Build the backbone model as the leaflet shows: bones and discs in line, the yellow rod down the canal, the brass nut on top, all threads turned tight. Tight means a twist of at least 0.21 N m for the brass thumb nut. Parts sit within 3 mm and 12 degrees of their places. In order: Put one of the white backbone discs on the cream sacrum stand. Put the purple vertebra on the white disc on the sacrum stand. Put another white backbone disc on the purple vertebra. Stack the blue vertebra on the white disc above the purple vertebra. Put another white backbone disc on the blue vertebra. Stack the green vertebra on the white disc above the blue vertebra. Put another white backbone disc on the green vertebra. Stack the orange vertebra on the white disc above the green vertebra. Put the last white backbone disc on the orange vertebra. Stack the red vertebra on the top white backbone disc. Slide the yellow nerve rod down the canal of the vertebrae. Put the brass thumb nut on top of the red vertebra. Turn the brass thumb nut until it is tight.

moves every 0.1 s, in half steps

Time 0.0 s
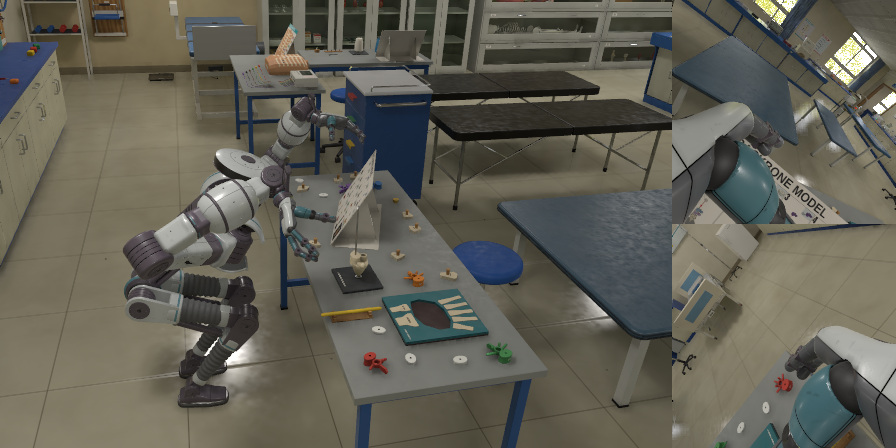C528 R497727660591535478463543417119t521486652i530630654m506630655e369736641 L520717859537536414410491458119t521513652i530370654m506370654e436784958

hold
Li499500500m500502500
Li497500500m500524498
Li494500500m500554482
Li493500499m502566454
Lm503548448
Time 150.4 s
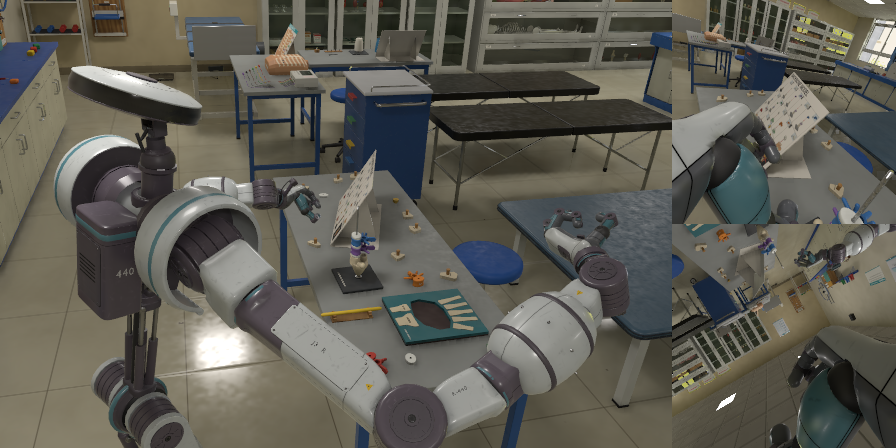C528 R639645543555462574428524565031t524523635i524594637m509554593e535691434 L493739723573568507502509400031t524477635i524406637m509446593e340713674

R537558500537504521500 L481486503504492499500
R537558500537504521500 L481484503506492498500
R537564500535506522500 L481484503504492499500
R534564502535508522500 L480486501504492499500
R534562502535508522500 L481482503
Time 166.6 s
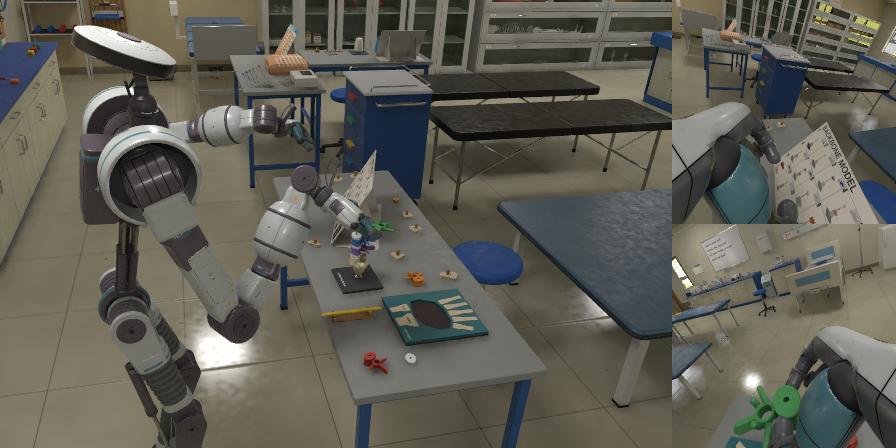C528 R536710641575564519525500403020t524530633i525585635m509555579e436762603 L486705797570571506508500400031t524477635i524406637m509446593e342697792

B512544479
B512544479
B513545479
R500500500 B513545479
B513545478
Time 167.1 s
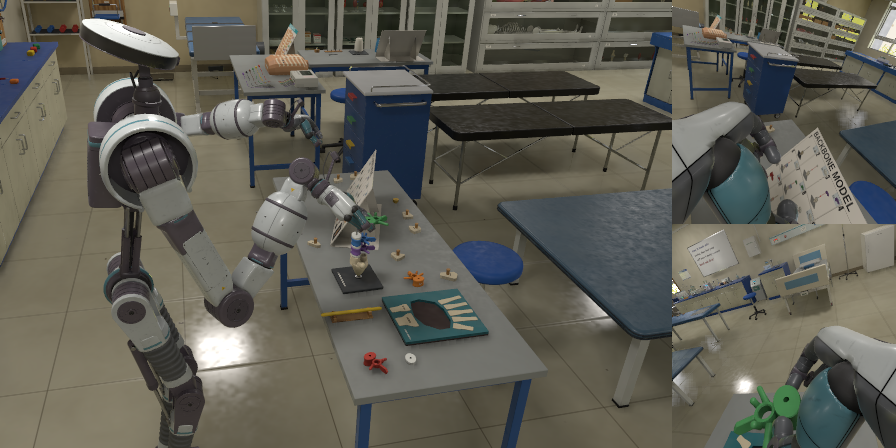C528 R533710652576564514518500402020t524530633i525585635m509555579e430762621 L494704811571571501501500400031t524477635i524406637m509446593e350697817

B512545478
B512545478
B512545479
B512545479
B512544479
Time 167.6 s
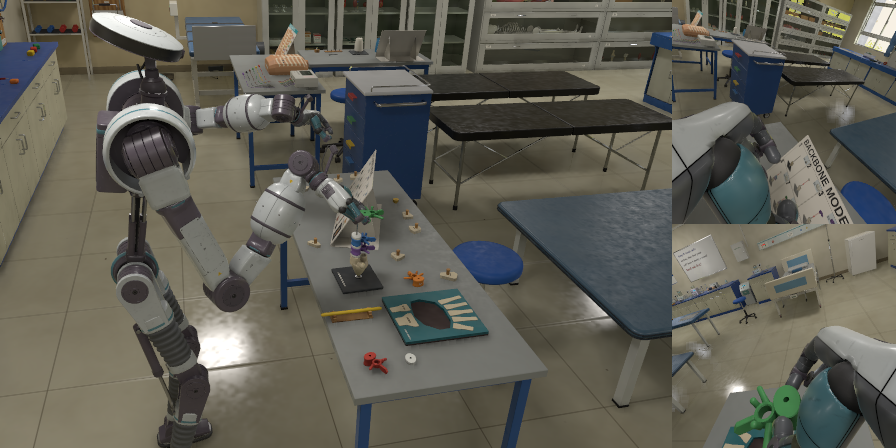C528 R530710663577564508510500401020t524530633i525585635m509555579e425762639 L504705824570571495493500400031t524477635i524406637m509446593e361697841

B513544479
B513543480
B512543480
B511543480
B511543479
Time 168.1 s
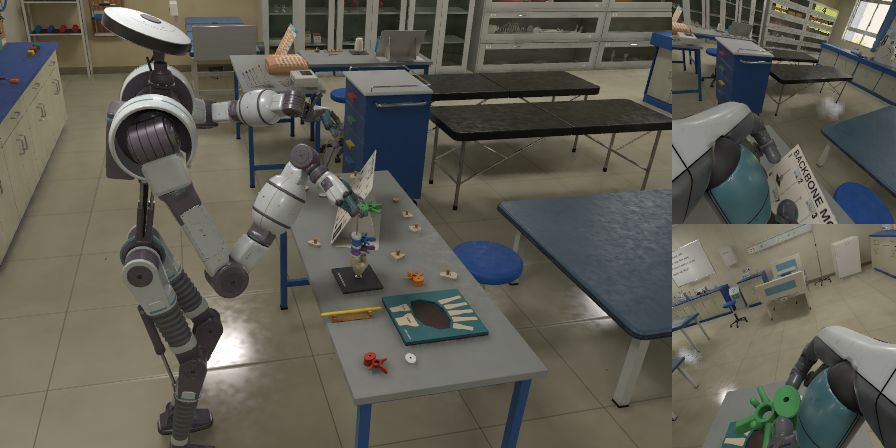C528 R529711674577564502503500400020t524530633i525585635m509555579e422762658 L514705837570571490486500401031t524477635i524406637m509446593e372697863

B512542480
B512541480
B511540481
B511539481
B511539482
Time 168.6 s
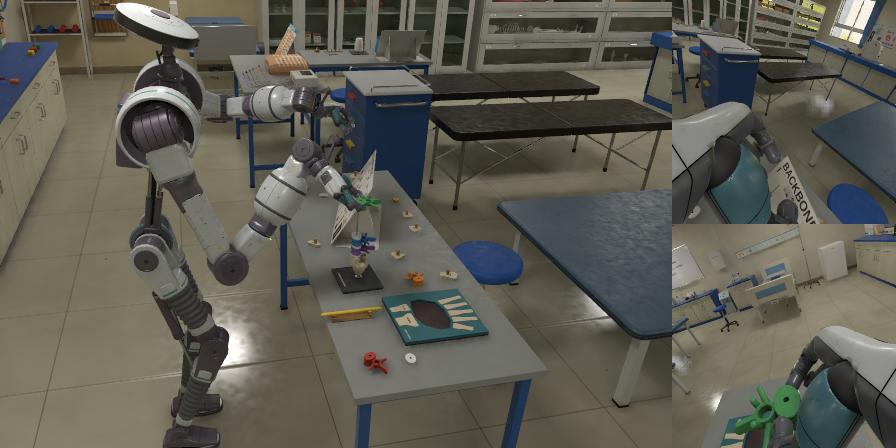C528 R528711684577564497496500400020t524530633i525585635m509555579e421762675 L525705848569571486479500402031t524477635i524406637m509446593e385697884

B510538482
B510537482
B510536483
B510535484
B509534484
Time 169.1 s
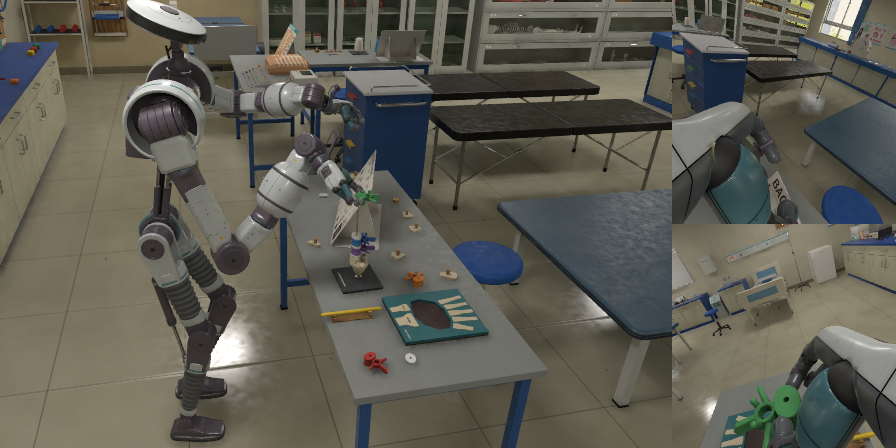C528 R528710693577564492490500400020t524530633i525585635m509555579e421762691 L534705857568571481473500404031t524477635i524406637m509446593e397697901

B509533484
B509532484
B508531485
B508530486
B507529487
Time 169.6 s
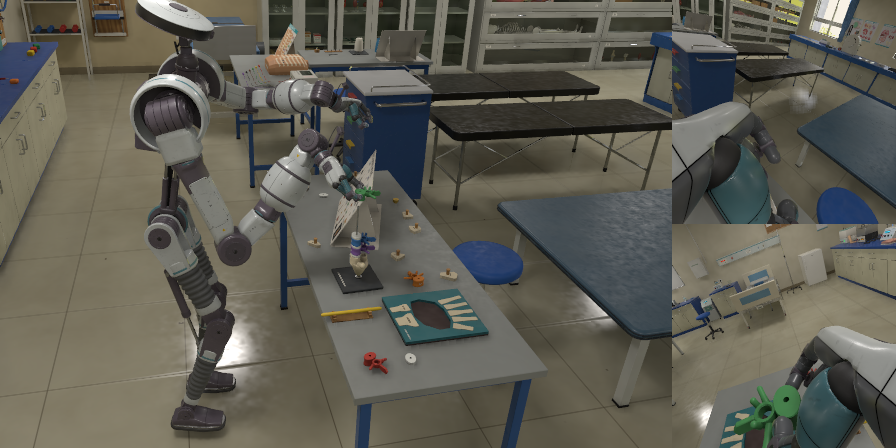C528 R529711701576564488485500401020t524530633i525585635m509555579e421762704 L543705864567571478468500405031t524477635i524406637m509446593e409697916

B507527487
B507525488
B507524489
B506523489
B506522489
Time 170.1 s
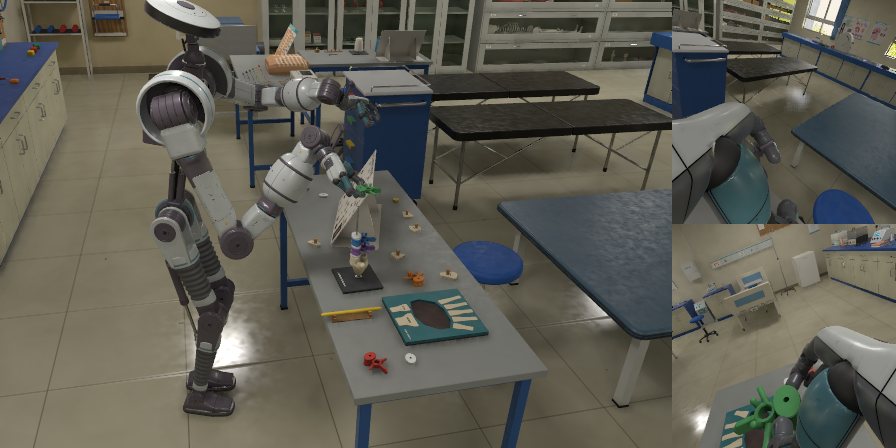C528 R529711707576564485481500402020t524530633i525585635m509555579e422762715 L551705869566571475464500407031t524477635i524406637m509446593e418697927

B506520490
B505519492
B504517492
B504516492
B504514493
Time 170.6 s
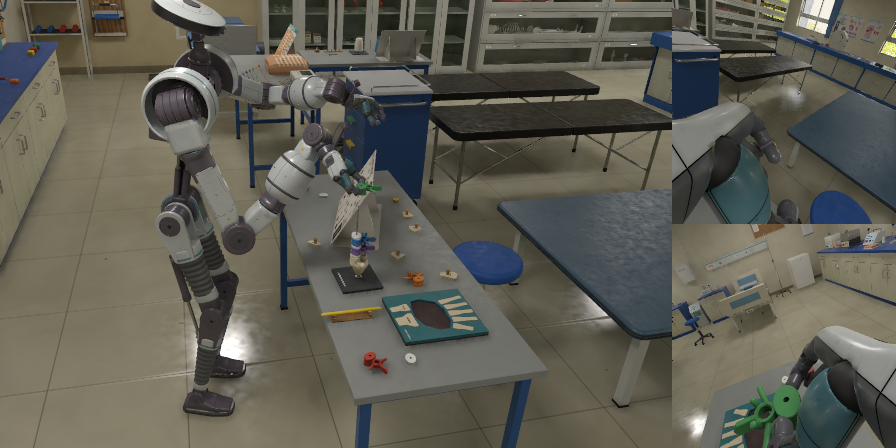C528 R530711712575564483478500403020t524530633i525585635m509555579e423762723 L556705873565571473462500408031t524477635i524406637m509446593e426697935

B503513494
B503511495
B503510496
B502508496
B501506497
